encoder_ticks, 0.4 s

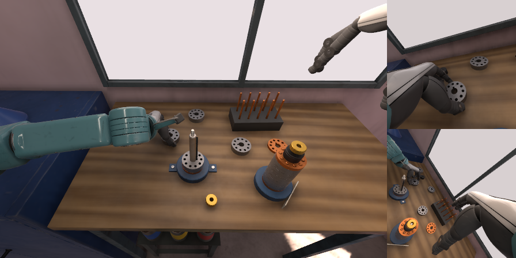R joints 108 63 -50 122 95 -97 35, 437 -245 1124, 0 0 -100, 91 42 0, 96, tips 15 -12 123, 21 106 124, 4 106 125. L joints 83 36 -83 119 32 -84 114, 545 84 867, 17 -37 -91, -91 -41 0, 36, tips 15 -11 124, 15 -80 126, 7 -44 74. Torso joints 213. Base. Head 1 46. Camera 189 1 1267, 69 1 -72, 2 -100 0
3279,2763,1483,3432,3132,945,2451,96,15,-12,123,21,106,124,4,106,125,2994,2463,1108,3405,2417,1092,3347,36,15,-11,124,15,-80,126,7,-44,74,213,0,0,2048,2059,2572

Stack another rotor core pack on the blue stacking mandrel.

3279,2763,1484,3432,3132,945,2451,96,15,-12,123,21,106,124,4,106,125,2997,2463,1111,3408,2422,1088,3346,19,16,-32,121,17,-60,123,7,-44,69,213,0,0,2048,2059,2572
